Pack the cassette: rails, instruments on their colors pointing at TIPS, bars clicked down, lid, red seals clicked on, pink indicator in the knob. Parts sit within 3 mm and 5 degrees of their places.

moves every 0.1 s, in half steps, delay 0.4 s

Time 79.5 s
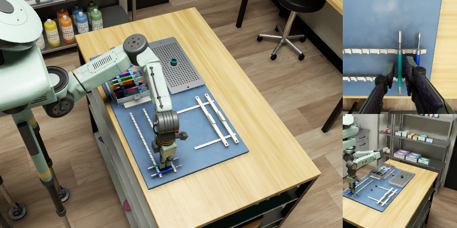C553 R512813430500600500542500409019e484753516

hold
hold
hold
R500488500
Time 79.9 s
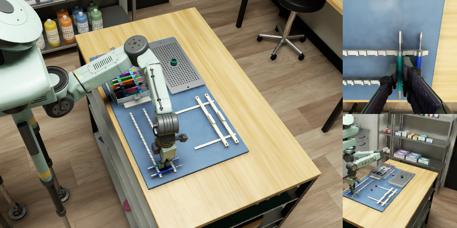C553 R512814430500600500541500409007e484754516

R498470503e493482500
R493446517e482470512
R487428537e469464527
R476432563e455472551
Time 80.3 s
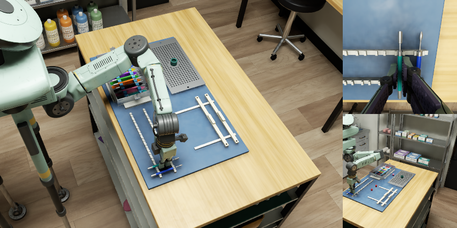C553 R512814430500600500541500409006e484753516

R467446587e442484569
R461464599e433494580
R459478605e426504583
R457488609e420514584
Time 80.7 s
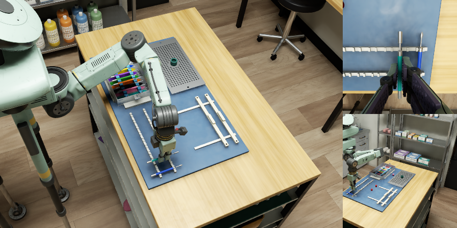C553 R510801437500600500541500409006e478747522

R459496608e417522578
R458500610e410524574
R457500611e405532571
R455500610e399528562
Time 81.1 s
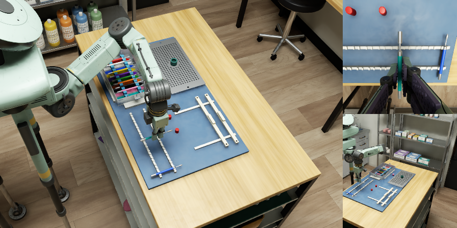C553 R503796455501600499541499409006e463748539

R457502611e382508552
R457502609e382506540
R458502610e375498530
R458510607e379502521
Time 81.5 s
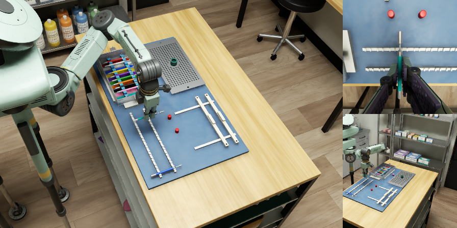C553 R493795480500600499541499409006e443754554

R459520605e385512515
R465542590e402512505
R473564571e420518503
R484568540e456526504
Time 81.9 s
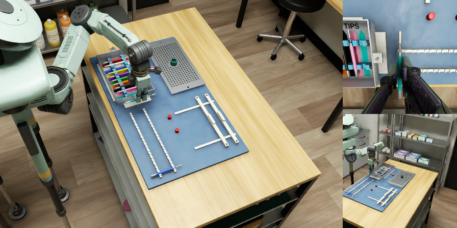C553 R484796502500600500541500409006e417754560

R495558514e484528506
R500542500
R500528500
R500514500
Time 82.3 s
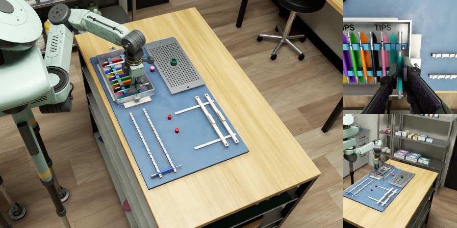C553 R478806517500600500541500409006e401759562

hold
hold
R500500500500500500510
R500500500500500500505
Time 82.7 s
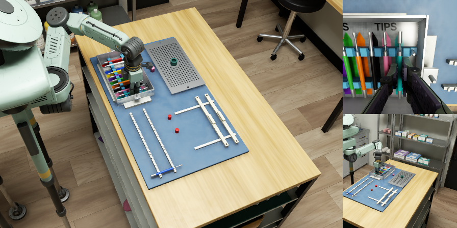C553 R478814517500600500541500409006e401762563

hold
hold
hold
hold
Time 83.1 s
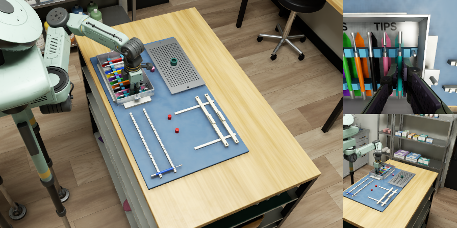C553 R478814517500600500541500409011e401762563

R500486500
R501470498
R502442494e508466491
R507422483e517454490
R517416458e539442486
R526428431e565442484
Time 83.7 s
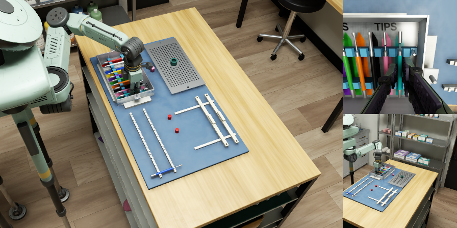C553 R478810517500600500541500409011e401761562

R536456409e585444479
R542478398500500500508e596450474
R543494391e611474472
R542500393e619496473
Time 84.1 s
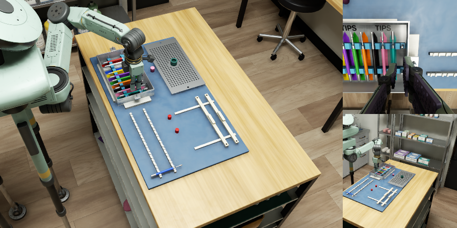C553 R482794507500600500541500409011e408750560

R543504389e620496464
R543504391e623506456
R542504393
R543506396e611512441
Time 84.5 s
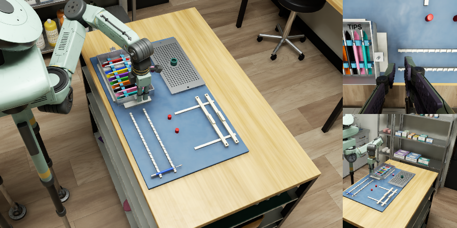C553 R491793485500600501541501409019e430744554

R542508393e607516433
R542512390e598510425
R541516395e583496419
R543518396e576498414
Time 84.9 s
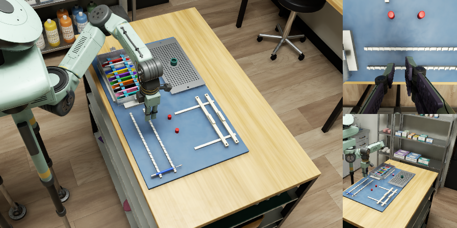C553 R499793466499600501541501409019e455744543

R543522396e581530415
R541530399
R536544409
R530548428
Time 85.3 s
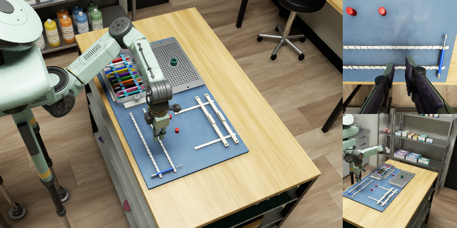C553 R507796444499600501541501409019e474745526

R519546455
R511536481e509510487
R504520498e500502500
hold
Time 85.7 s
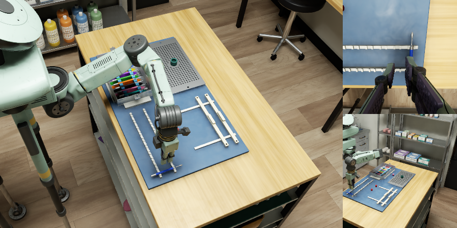C553 R514804425499600501541501409019e487752510

hold
R500500500
R500502500
R500510500
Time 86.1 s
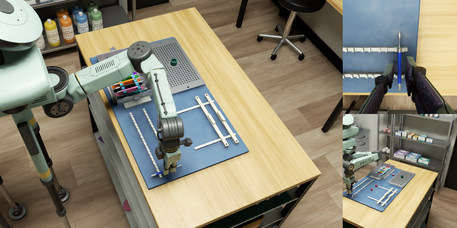C553 R516809422500600500541500409019e488753508

R500518500
R500524500
R500524500500500500480
R500516500
R500508500
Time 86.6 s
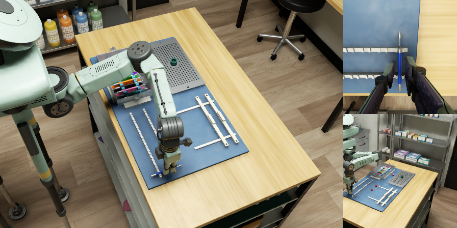C553 R516810422500600500541500409019e488754508

hold
hold
hold
hold
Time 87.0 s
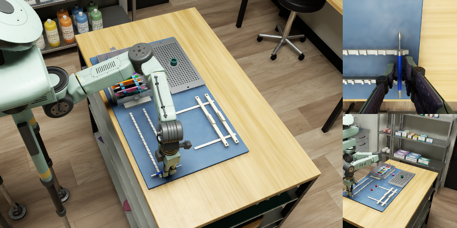C553 R516814422500600500541500409011e489756508

R500488500
R499474504
R492450519e485472514
R484434540e473464532
